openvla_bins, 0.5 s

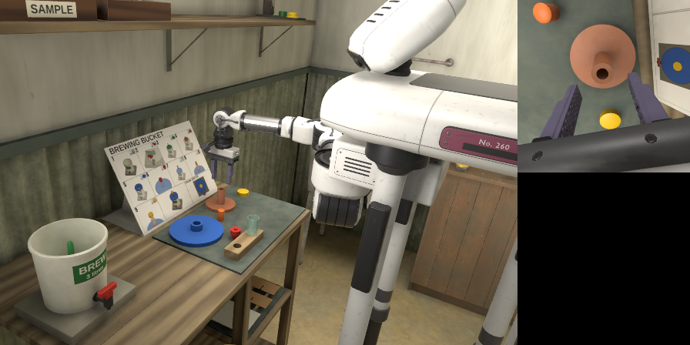R -134 19 1459, -8 92 39, -87 -25 42, 54. Base. Camera 722, 8 -92 -39

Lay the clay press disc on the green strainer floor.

126 163 142 128 128 128 32 128 128 128
